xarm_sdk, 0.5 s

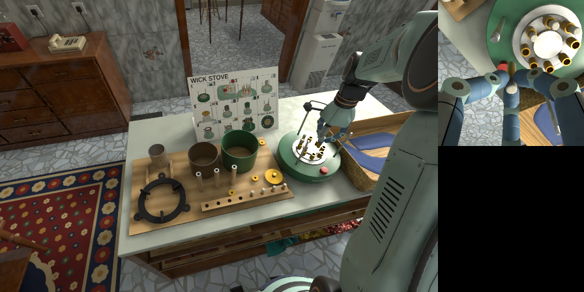R 414 -254 1036, -2 0 -100, 50 -87 -1, 7, tips 0 -11 146, 10 6 146, -10 6 146. Base. Head -12 50. Camera 47 194 1534, 63 -13 -77, -21 -98 0
arm.set_servo_cartesian([414.4, -253.7, 1036.0, -179.5, 0.8, 29.7])
arm.set_gripper_position(41)
arm.move_thumb(0.0, -10.9, 146.2)
arm.move_index(10.1, 5.7, 146.1)
arm.move_middle(-9.9, 6.1, 146.2)
base.move(0.0, 0.0, 0.0)
head.move(-12.1, 49.9)

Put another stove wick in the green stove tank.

arm.set_servo_cartesian([432.2, -276.3, 973.2, -179.9, 0.4, 30.0])
arm.set_gripper_position(0)
arm.move_thumb(0.0, -3.6, 142.4)
arm.move_index(0.2, 0.0, 140.3)
arm.move_middle(0.3, 0.2, 140.4)
